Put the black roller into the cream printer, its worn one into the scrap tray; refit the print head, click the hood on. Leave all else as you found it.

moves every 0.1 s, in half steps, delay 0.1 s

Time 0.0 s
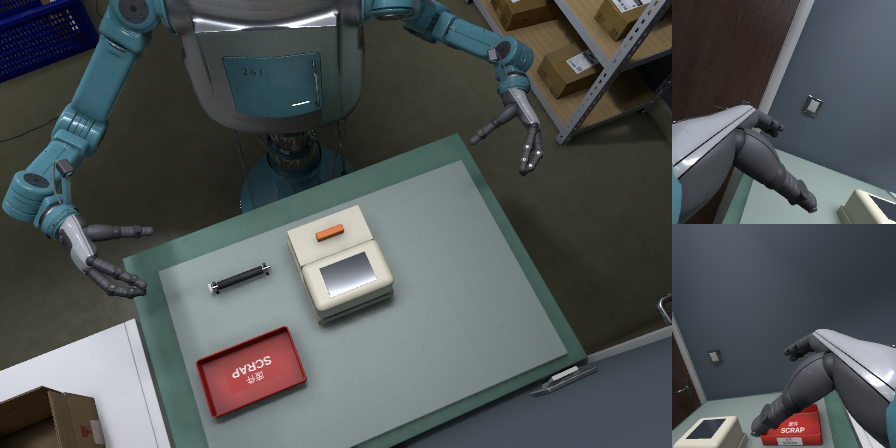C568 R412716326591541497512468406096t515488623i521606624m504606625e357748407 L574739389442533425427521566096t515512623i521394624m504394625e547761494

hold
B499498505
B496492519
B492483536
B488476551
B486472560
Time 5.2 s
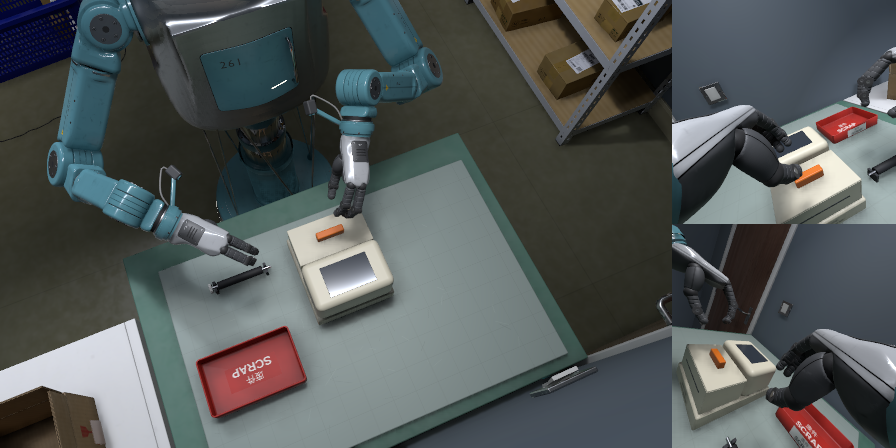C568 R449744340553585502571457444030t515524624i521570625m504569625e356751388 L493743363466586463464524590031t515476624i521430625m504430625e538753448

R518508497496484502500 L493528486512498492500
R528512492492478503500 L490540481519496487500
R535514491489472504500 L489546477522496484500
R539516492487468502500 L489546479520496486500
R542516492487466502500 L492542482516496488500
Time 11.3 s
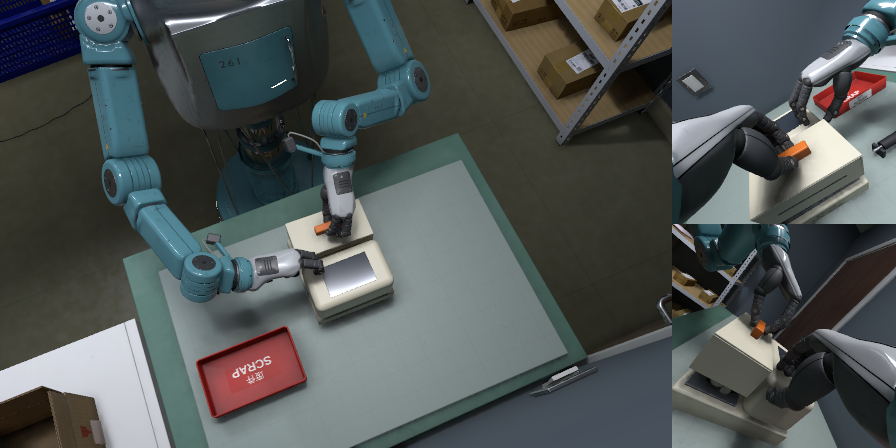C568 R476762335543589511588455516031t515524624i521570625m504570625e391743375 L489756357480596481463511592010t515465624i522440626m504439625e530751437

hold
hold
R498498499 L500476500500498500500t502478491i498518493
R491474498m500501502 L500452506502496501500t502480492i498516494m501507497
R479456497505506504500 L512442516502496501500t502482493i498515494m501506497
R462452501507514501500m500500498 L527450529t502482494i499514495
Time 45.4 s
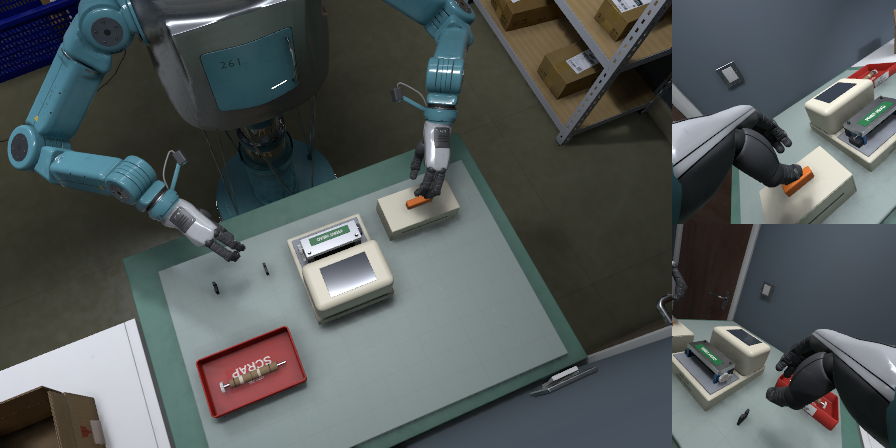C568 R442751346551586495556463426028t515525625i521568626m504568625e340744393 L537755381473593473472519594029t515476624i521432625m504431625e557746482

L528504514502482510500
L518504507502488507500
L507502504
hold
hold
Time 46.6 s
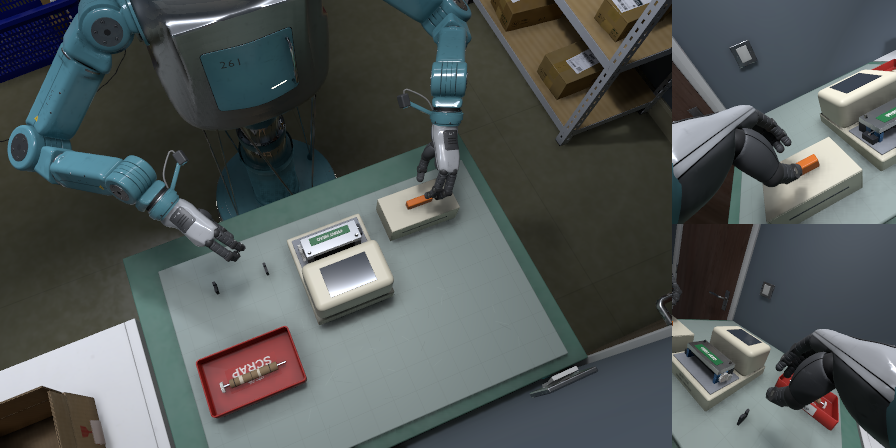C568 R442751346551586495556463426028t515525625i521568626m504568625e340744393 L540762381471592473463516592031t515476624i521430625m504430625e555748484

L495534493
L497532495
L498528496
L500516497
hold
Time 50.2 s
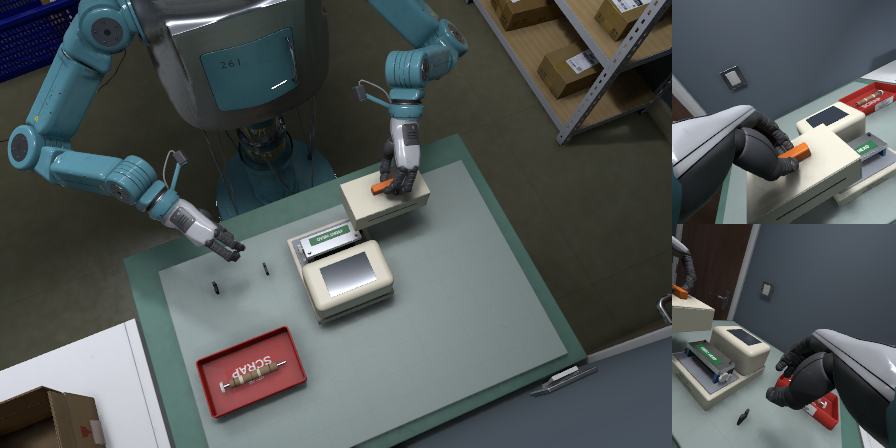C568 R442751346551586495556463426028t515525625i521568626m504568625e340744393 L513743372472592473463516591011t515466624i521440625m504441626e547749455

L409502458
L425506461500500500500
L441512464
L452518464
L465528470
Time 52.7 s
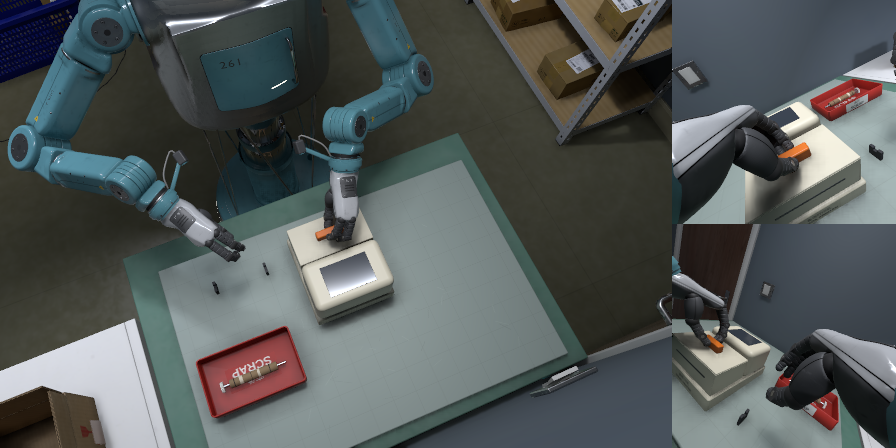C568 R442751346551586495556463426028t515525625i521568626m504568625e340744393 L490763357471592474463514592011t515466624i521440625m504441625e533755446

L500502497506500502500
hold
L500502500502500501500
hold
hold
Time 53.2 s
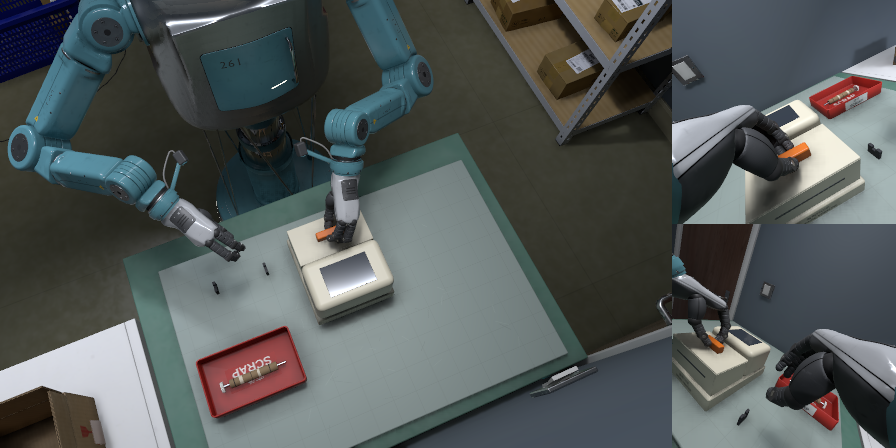C568 R442751346551586495556463426028t515525625i521568626m504568625e340744393 L490763357470592477463511592011t515466624i521440625m504441625e533755445

L500514500
L500526500
L500536503
L500544503t501485495i499509497m500506498
L499542502
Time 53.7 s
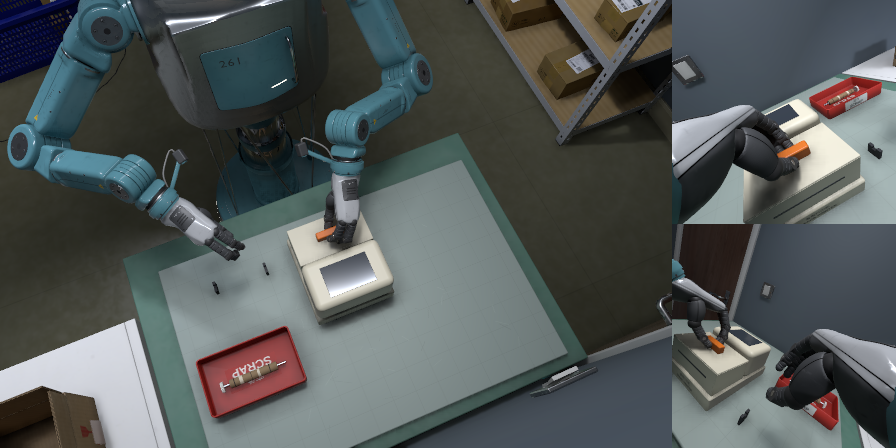C568 R441751346551586495556462426028t515525625i521568626m504568625e340744393 L490764357469592475463513592010t516466624i522440625m505441624e532756446

hold
hold
L498526499
L498516499
L498506499
L498500499
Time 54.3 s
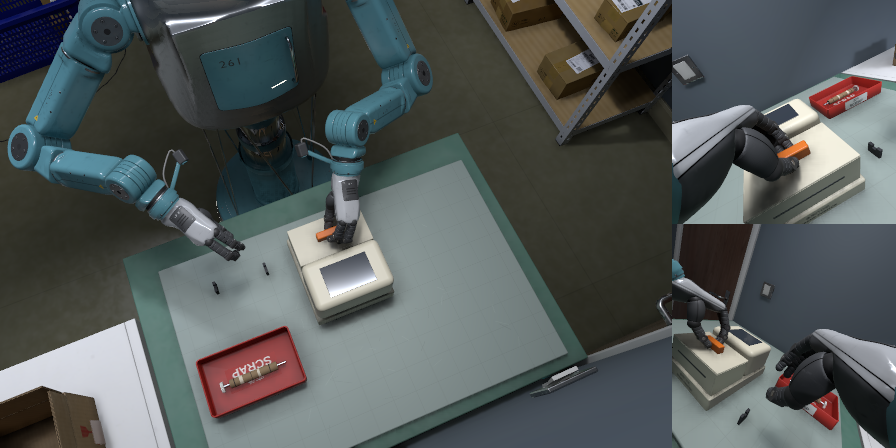C568 R441751346551586495556463426028t515525625i521568626m504568625e340744393 L490764357470592476463512592010t516466624i521440625m504440624e532756446

L500498497
L498496499
hold
hold
Lt501488496i500507498m500505498
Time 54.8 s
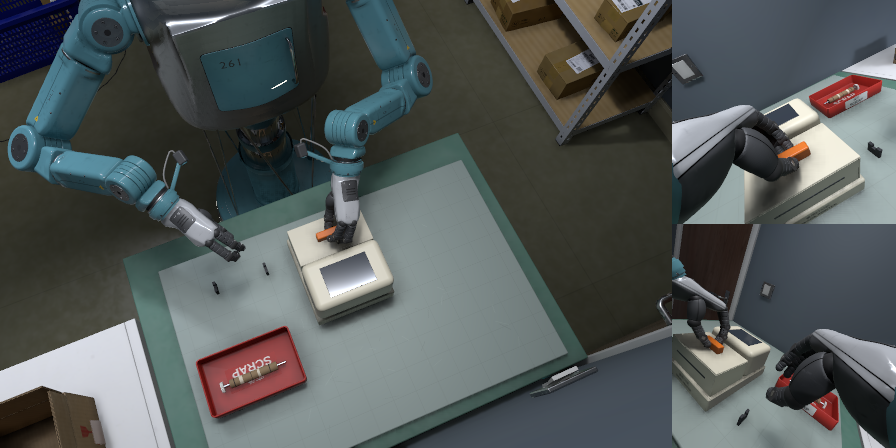C568 R442751346551586495556463426028t515525625i521568626m504568625e340744393 L490764357470593477463511592011t516466624i521440625m504440625e532755445

L498496499t500496499i500502500m500502500
Lt500501500i500499500m500499500
L500492500t500501500i500499500m500499500
L502474504t500501500i500498500m500498500
L505454510t501502500i500497500m500497500
L513436522t500506500i500494500m500493500
L518424534t500507500i500494500m500493500e525470487
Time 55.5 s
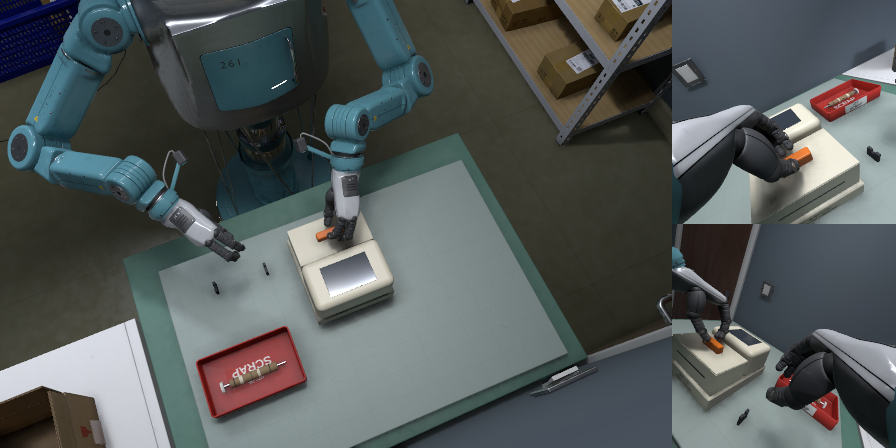C568 R441751346551586495556463426028t515525625i521568626m504568625e340744393 L490757358470592476463512592017t516469624i521437625m504437625e534753443

L520426544e529470491
L517436547
L515452540i500499500m500499500
L510466528
L507482514
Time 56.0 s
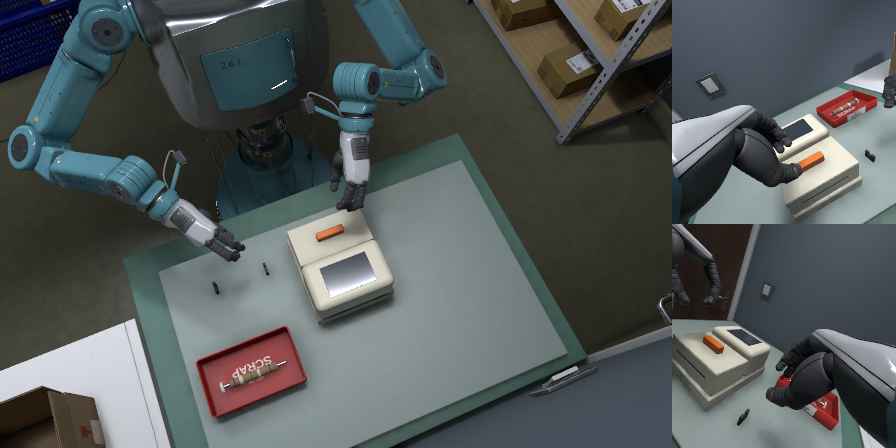C568 R442751346551586495556463426028t515525625i521568626m504568625e340744393 L494741368470592476463512592029t515475624i521432625m504431625e539748442

hold
hold
hold
hold
hold
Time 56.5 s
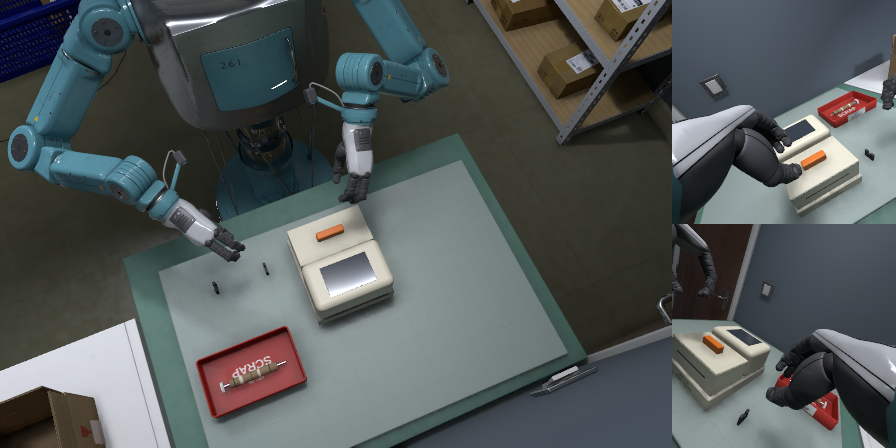C568 R442751346551586495556463426028t515525625i521568626m504568625e340744393 L495739370470592477463511592029t515475624i521431625m504431625e540747441

hold
hold
hold
hold
hold
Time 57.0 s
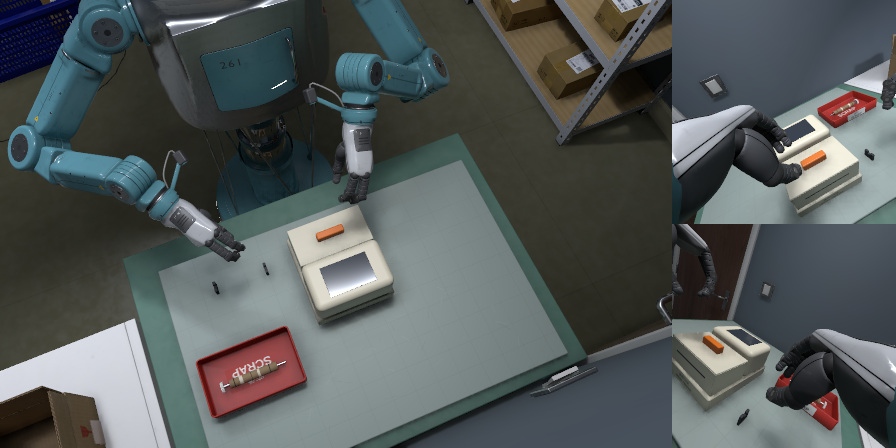C568 R442751346551586495556463426028t515525625i521568626m504568625e340744393 L495739370470592477463511592029t515475624i521431625m504431625e540747441

done
